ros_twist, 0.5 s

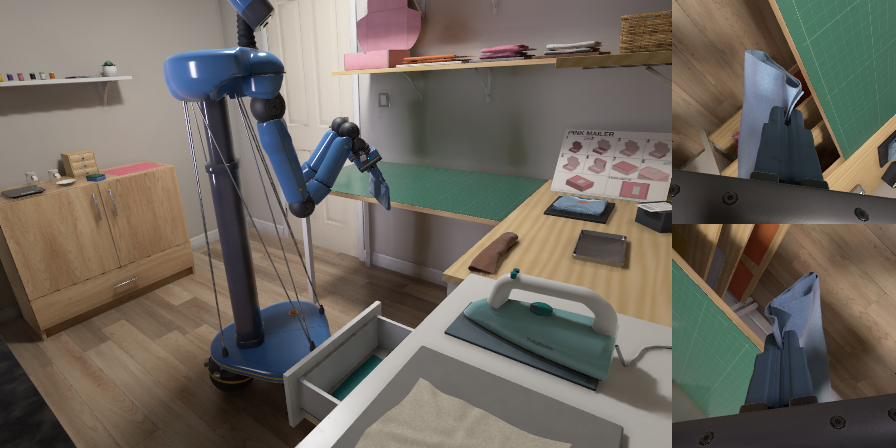R 478 -102 976, 51 0 -86, -86 0 -51, 3. L 477 99 976, 52 0 -85, 85 0 52, 3. Base. Camera 94 -1567 1380, 12 93 -36, 99 -15 -6

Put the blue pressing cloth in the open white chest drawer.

right_twist: {linear: {x: 0.000, y: 0.000, z: 0.000}, angular: {x: 0.00, y: 0.00, z: 0.00}}
right_gripper: {position: 0.000}
left_twist: {linear: {x: 0.000, y: 0.001, z: 0.000}, angular: {x: 0.00, y: 0.00, z: 0.00}}
left_gripper: {position: 0.000}
cmd_vel: {linear: {x: 0.043, y: -0.111}, angular: {z: -0.298}}
